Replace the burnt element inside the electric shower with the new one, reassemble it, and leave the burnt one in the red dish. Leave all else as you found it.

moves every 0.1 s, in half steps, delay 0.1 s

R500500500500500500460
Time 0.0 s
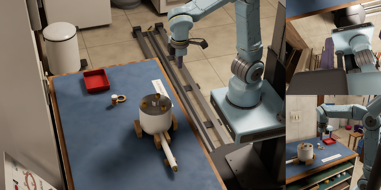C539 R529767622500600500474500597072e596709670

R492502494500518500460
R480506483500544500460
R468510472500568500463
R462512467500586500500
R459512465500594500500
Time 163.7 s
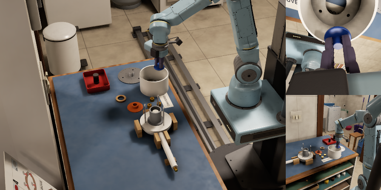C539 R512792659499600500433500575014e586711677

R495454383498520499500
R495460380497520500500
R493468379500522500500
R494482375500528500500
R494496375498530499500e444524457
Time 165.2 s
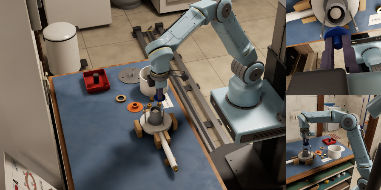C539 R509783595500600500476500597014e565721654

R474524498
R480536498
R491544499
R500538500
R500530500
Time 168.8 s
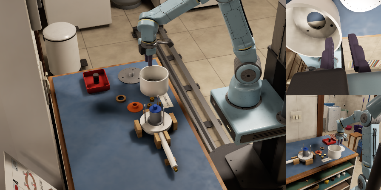C539 R501799673500600500463500593024e575714681

R500500500
hold
R500514500
R498536503
R496550505e476508512
R496550505
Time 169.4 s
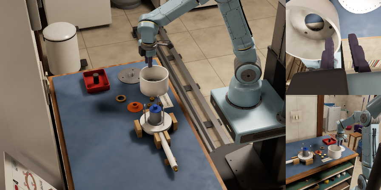C539 R501804674500600500463500593024e572715682

R498540506499500502490
R499524504
R499510504500500500500
hold
hold
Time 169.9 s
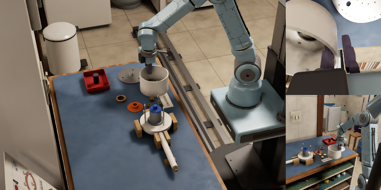C539 R500811675500600500463500593014e569716684

R500498500500500500486
hold
hold
hold
hold
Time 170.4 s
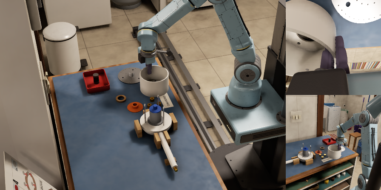C539 R500811675500600500463500593004e569716683

hold
hold
hold
R500470500
R501440496
R503420472500502500500
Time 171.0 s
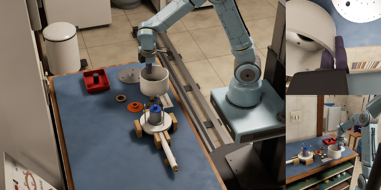C539 R500807675500600500463500593004e572715683

R503418445500504500500
R502416425500506500500
R503418418498506499500
R502422415498506499500
R504428416500506500500
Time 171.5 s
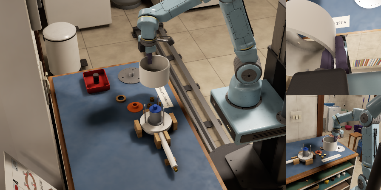C539 R501785658500600500467500594004e578713677

R504438409500506500500
R501454402498506499500
R501474397498506499500
R503492396500506500500
R503500396500506500500
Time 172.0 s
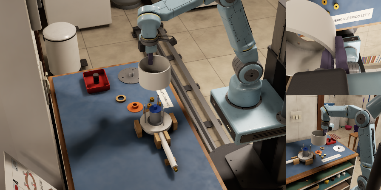C539 R502772631500600500473500596004e573715669

R501504402497506500500
R499510423
R500512446
R500508473
hold
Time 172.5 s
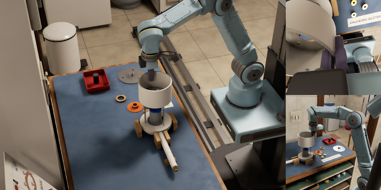C539 R502774610500600500476500597004e566719661

hold
hold
R500510500
R500522500
R500526500
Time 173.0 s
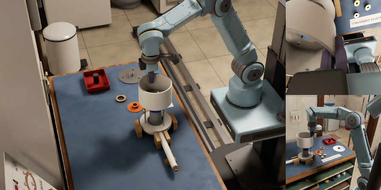C539 R502776610500600500476500597004e566719661

R500524500
R500528500
R500536500
R500534500
R500528500
